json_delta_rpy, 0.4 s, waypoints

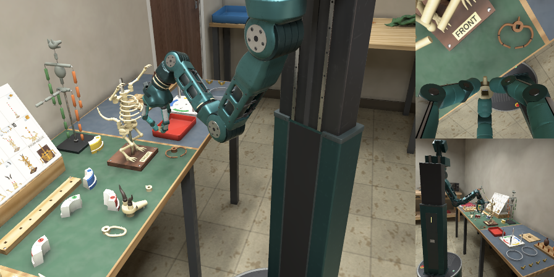R 126 -453 944, 0 -3 -100, -78 63 -2, 15, tips 0 -15 152, 13 8 152, -15 9 152. Base. Camera 760 601 1592, -54 -68 -50, -77 64 -4

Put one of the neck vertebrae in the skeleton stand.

{"arm": {"position": {"x": 22.7, "y": -62.7, "z": 134.5}, "rotation": {"roll": 0.3, "pitch": -1.0, "yaw": 17.2}, "grip": 0.00, "thumb": {"thumb_x": 0.0, "thumb_y": 10.7, "thumb_z": -4.9}, "index": {"index_x": -13.1, "index_y": -7.5, "index_z": -7.5}, "middle": {"middle_x": 12.8, "middle_y": -7.1, "middle_z": -7.0}}}
